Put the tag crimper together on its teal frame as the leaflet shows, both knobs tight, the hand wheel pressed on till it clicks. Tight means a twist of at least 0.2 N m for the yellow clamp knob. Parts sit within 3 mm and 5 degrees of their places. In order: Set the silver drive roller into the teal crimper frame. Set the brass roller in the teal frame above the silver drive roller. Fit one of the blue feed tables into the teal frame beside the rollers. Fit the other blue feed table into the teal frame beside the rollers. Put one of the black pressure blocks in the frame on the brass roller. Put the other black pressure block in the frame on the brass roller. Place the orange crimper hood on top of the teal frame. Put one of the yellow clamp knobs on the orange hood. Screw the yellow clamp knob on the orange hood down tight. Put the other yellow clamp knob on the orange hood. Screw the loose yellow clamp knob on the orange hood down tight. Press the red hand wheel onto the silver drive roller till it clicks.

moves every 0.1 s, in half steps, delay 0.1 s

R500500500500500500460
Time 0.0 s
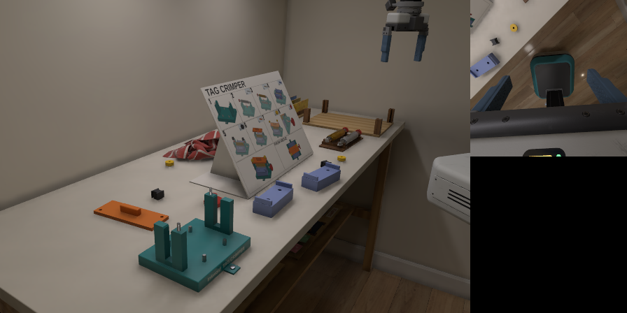C520 R617533544500600500594500535110e649435465

R497514511500508500460
R493538529500518500460
R488562548500530500460
R484578562500536500460
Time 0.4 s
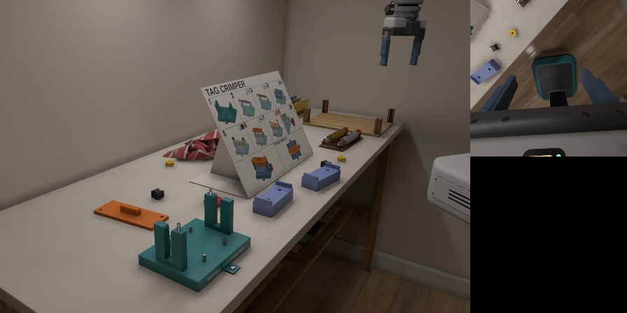C520 R616538547500600500596500528090e647436468

R483586564500540500460
R482588567500542500468
R482586567501542502500
R482586567501540502500
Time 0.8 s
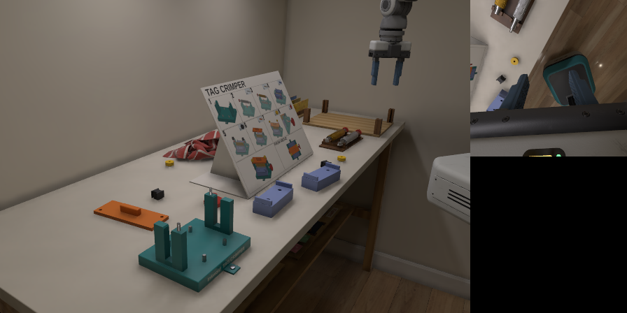C520 R613555561501600499600499500054e641444486

R483586564502540499500
R483586564502542499500
R482586567503542501500
R482586567501542502500
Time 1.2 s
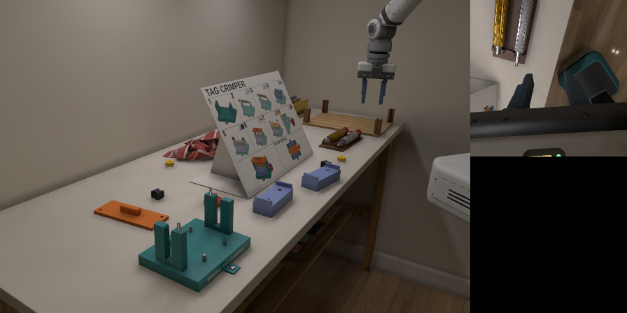C520 R609573574501600500596499471044e636456502

R482586567500540500500
R483584564500540500500
R487576551501532502500
R494566526503520501500
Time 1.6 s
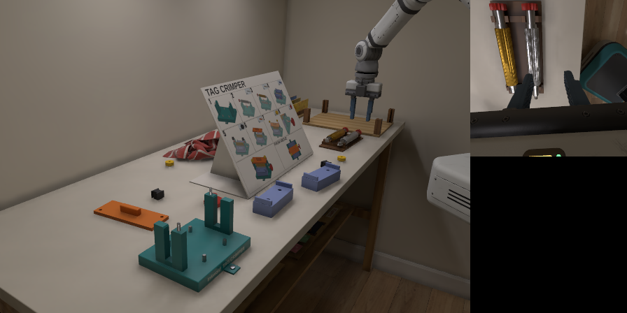C520 R606590587500600499584499445044e632472517

R498544508502510499500
hold
hold
R502498499
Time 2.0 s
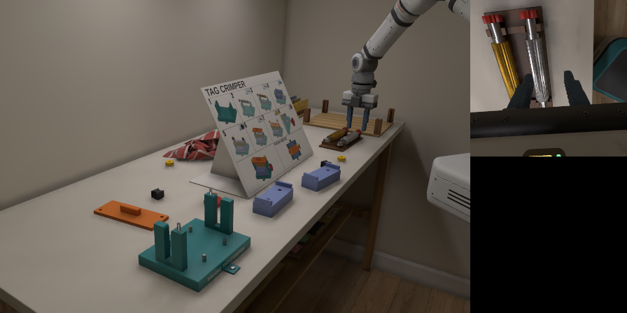C520 R605598589501600500580499440044e630479522

hold
R498502501
R487514505501498502500
R477530508501496502500
R477542508
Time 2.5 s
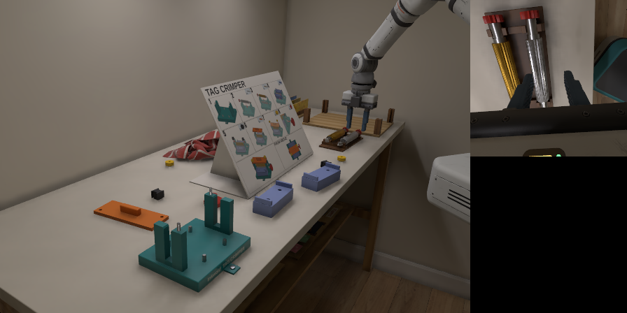C520 R605599590500600500580500440044e629480522

R483544507500498500500
R492542502
R496536500
R499522498
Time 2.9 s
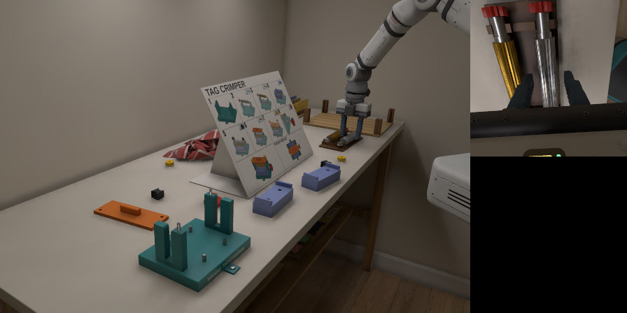C520 R601607591500600500581500442044e627487525

hold
hold
R502498499500500500460
R501500502500500500460
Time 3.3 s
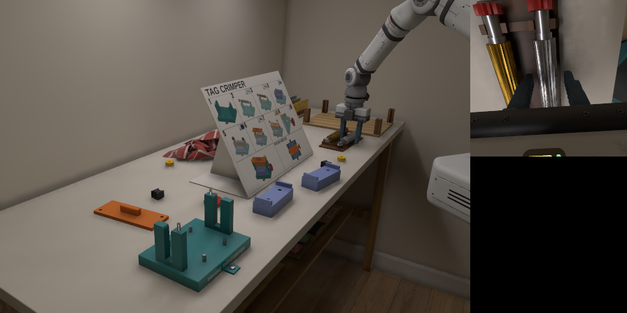C520 R601610591500600500581500442044e626489526

R500500500500500500460
R500500500500500500460
hold
hold
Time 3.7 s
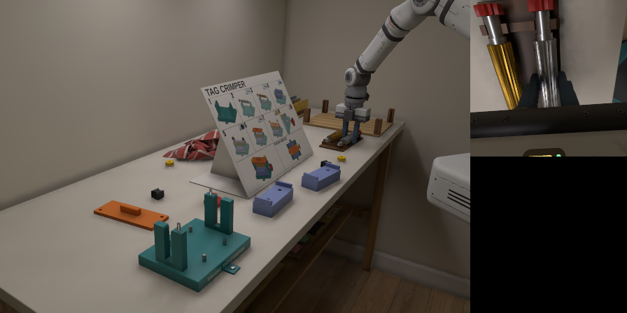C520 R601610591500600500581500442026e626489526

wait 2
R499470494500496500500
R495442482500492500500
R483426457500482500500
R471434431500470500500
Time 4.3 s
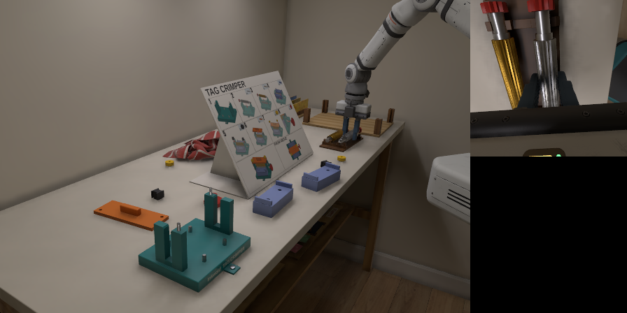C520 R600605590500600500583500444025e627485524

R462454416500462500500
R459468411500460500500
R461478410500460500500
R461478410500460500500
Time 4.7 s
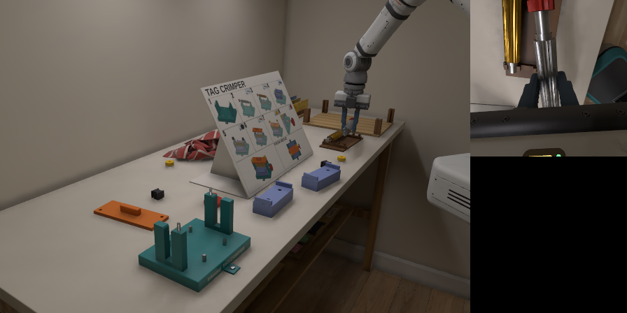C520 R594595574500600501594500465025e624472514

R461478410498460501500
R461478410498458501500
R461478410500458500500
R460478408500460500500
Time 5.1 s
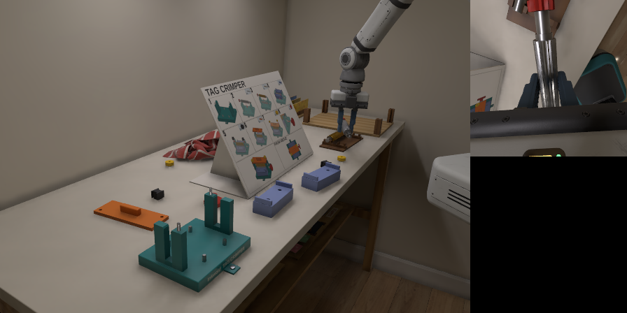C520 R586591556499600500600501493025e620463503

R460478408500460500500
R459480411499460498500
R461480410499458498500
R461478410498460501500
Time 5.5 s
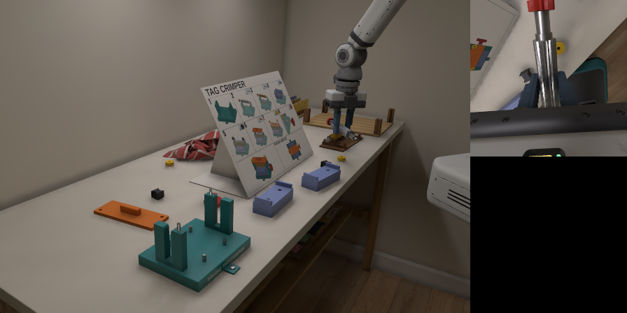C520 R578587538500600501598500521025e616456492

R461478410498460501500
R459478411500460500500
R457480411500458500500
R456482412498458501500
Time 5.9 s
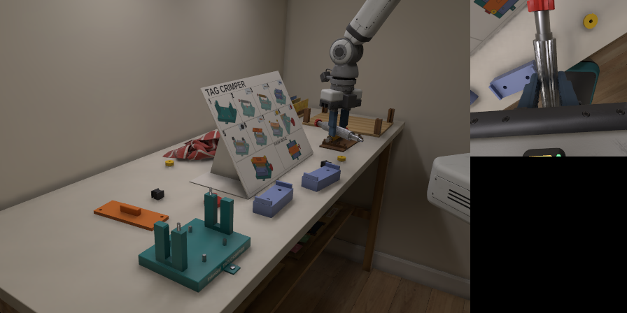C520 R569583519500600500588500548025e614451481

R457482414498460501500
R452484414500460500500
R450484415500460500500
R449488416500460500500
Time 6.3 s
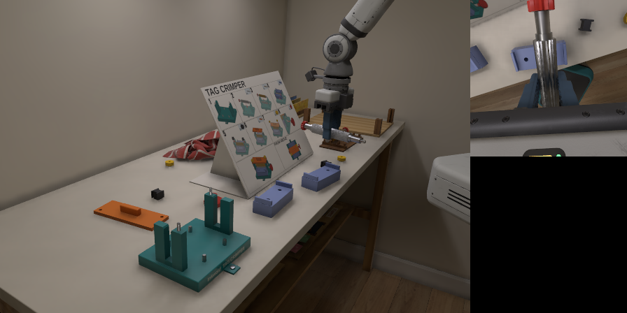C520 R560580502500600500570500571025e611449471

R447488417498460501500
R444490419498458501500
R442490420500458500500
R440494421500460500500
